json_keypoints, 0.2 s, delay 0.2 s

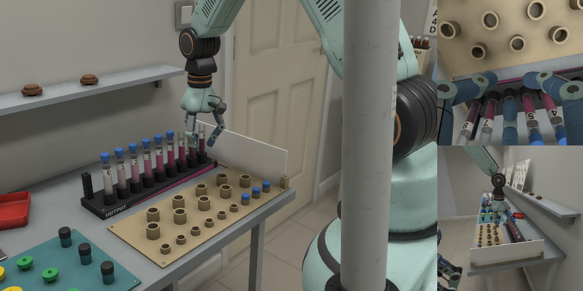R 457 -54 140, 0 0 -100, 66 75 0, 34, tips 0 -25 146, 21 13 147, -22 13 146. Base. Camera -225 615 546, 62 -67 -40, -73 -68 1
{"arm": {"points": [457.0, -54.2, 260.2, 439.7, -74.4, 140.2, 475.2, -34.0, 140.3], "thumb": [0.0, -24.9, 146.1], "index": [21.2, 12.8, 146.6], "middle": [-21.7, 12.6, 146.3]}, "base": [0.0, 0.0, 0.000]}

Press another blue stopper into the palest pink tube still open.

{"arm": {"points": [380.3, -71.9, 206.9, 359.3, -87.8, 86.8, 401.7, -54.6, 87.1], "thumb": [0.0, -25.0, 146.1], "index": [21.1, 12.8, 146.7], "middle": [-22.1, 12.7, 146.3]}, "base": [-0.1, -0.2, 0.000]}
